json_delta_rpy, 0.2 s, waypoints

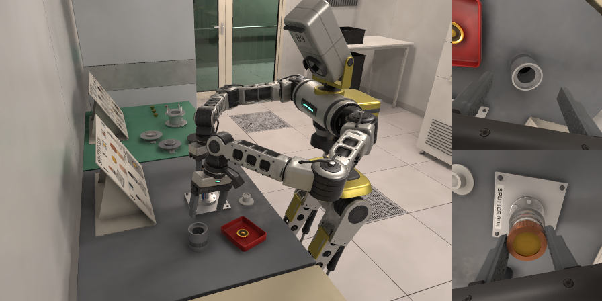R 487 13 127, 0 0 -100, 89 45 0, 47. L 531 244 139, 21 4 -98, 91 36 21, 86. Base. Camera 680 1051 740, -22 -87 -45, -97 24 0

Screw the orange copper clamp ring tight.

{"right": {"position": {"x": 0.1, "y": -1.1, "z": 0.0}, "rotation": {"roll": 0.2, "pitch": -0.4, "yaw": -28.0}, "grip": 0.33}, "left": {"position": {"x": 12.4, "y": -4.5, "z": -16.8}, "rotation": {"roll": -1.4, "pitch": 5.3, "yaw": 6.9}}, "base": {"forward": -0.2, "left": 0.0, "turn_left": 0.0}}
